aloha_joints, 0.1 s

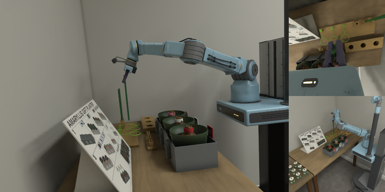R joints -33 74 -97 78 66 97 103, 736 -30 330, 45 -2 -89, 1 -100 2, 8. Torso joints 581. Base. Camera 684 1058 369, -5 -99 -12, -99 6 -9
[-0.581, 1.300, -1.699, 1.370, 1.146, 1.689, 1.791, 0.11, 0.581, 0.000, 0.000, 0.000]

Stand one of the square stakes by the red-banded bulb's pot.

[-0.707, 1.307, -1.741, 1.462, 1.122, 1.703, 1.816, 0.00, 0.580, 0.000, 0.000, 0.000]
